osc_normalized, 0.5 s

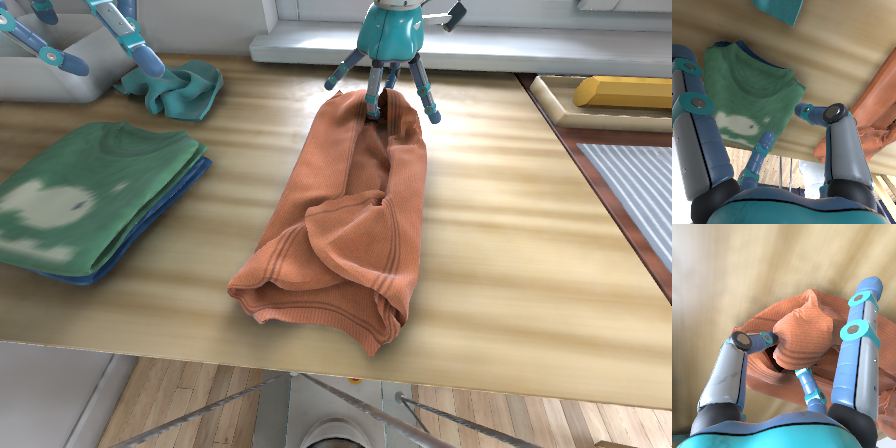R 523 -70 25, 0 0 -100, -88 48 0, 21, tips 0 -18 123, 89 0 115, 0 16 123, -94 0 110. L 409 221 144, -1 0 -100, 82 -57 -1, 36, tips 0 25 123, 96 0 109, 0 -24 123, -93 0 111. Base. Head 0 56. Camera 148 0 240, 56 0 -83, 0 -100 0

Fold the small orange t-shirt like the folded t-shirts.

[0.038, 0.006, 0.142, 0.000, 0.002, 0.142, 0.37, 0.000, -0.068, -0.001, 0.003, 0.000, -0.008, 0.000, 0.069, -0.003, 0.000, 0.000, 0.000, 0.000, 0.000, 0.000, 0.000, 0.000, 0.000, 0.43, 0.000, 0.000, 0.000, 0.000, 0.000, 0.000, 0.000, 0.000, 0.000, 0.000, 0.000, 0.000, 0.000, 0.000, 0.000, 0.000, 0.000]
